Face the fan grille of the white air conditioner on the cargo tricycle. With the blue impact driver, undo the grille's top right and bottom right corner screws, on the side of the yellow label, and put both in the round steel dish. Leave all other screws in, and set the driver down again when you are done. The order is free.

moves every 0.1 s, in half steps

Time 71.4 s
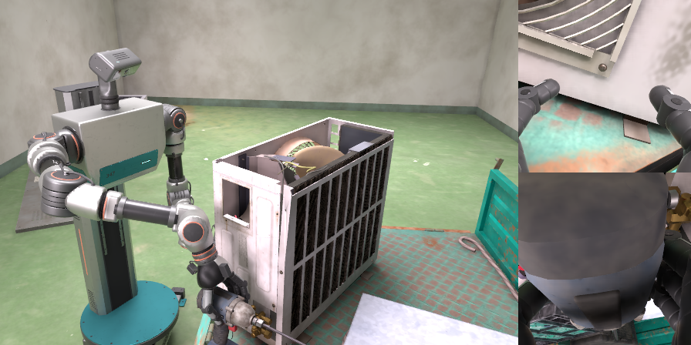C523 R486684454536591482557493582057t500460645i523529647m500535647r477534647e382617482 L486712549580500440442474423076t500548645i523397629m500454646r477398629e414713666

hold
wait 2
L498498503
hold
L498498503
hold
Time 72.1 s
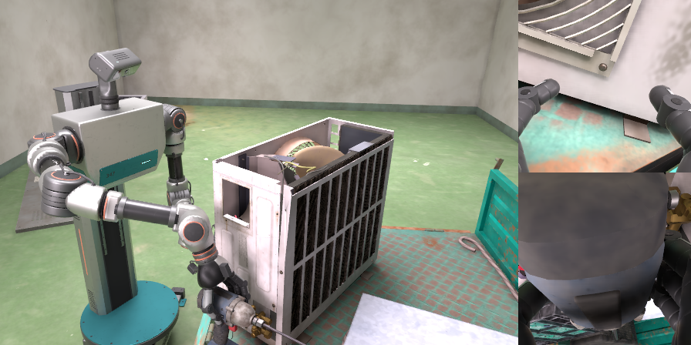C523 R486684455536591482557494582057t500460645i523529647m500535647r477534647e382617482 L486712549580500440442474423076t500548645i523397629m500454646r477398629e414713666

hold
R498494503
R498496503
hold
hold
R499490502500500500500
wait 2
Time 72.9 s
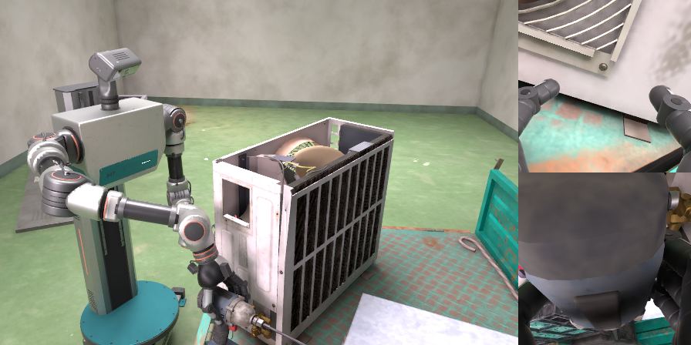C523 R486684455536591482557494582057t500460645i523529647m500535647r477534647e382617482 L486712549580500440442474423076t500548645i523397629m500454646r477398629e414713666

hold
R496488502500500500500
hold
hold
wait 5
Rt500529493i500488497m500485497r500485497 L503498499t500499500m500502499
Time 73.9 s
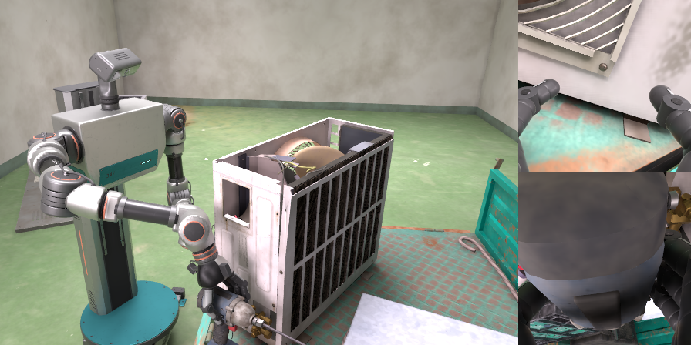C523 R486684455536591482557494582057t500460645i523529647m500535647r477534647e382617482 L486713549580500440442474423076t500548645i523397629m500454646r477398629e414713666

R498496503t500511499i500495499m500494499r500494499 L505498496t500493494m500508492
Rt500499500i500501500m500501500r500501500 L505498496t500489489m500512486
Rm500501500r500501500 L507498497t500490488m500512486
Rt500498500i500502500m500501500r500501500 L508498495t500489488m500511491
Rt500498500i500502500m500502500r500502500 L506500494t500491492m500510496
